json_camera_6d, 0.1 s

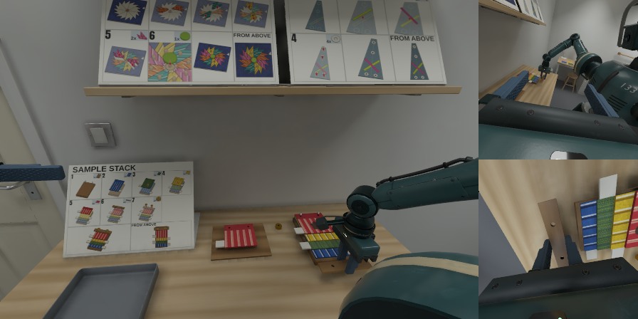R 296 289 518, 1 92 39, -10 -39 92, 27. L -256 41 211, 98 -1 20, 19 36 -91, 110. Base. Camera 535, 0 -92 -39
{"right": {"position": [0.296, 0.289, 0.518], "rotation": [-0.995, 0.048, -0.084, -0.096, -0.389, 0.916], "gripper": 0.027}, "left": {"position": [-0.256, 0.041, 0.211], "rotation": [0.062, -0.933, -0.355, 0.191, 0.361, -0.913], "gripper": 0.110}, "base": [0.000, 0.000, 0.000]}

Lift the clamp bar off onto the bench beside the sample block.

{"right": {"position": [0.298, 0.320, 0.528], "rotation": [-0.995, 0.048, -0.084, -0.096, -0.388, 0.916], "gripper": 0.019}, "left": {"position": [-0.256, 0.041, 0.211], "rotation": [0.063, -0.933, -0.355, 0.191, 0.360, -0.913], "gripper": 0.110}, "base": [0.000, 0.000, 0.000]}
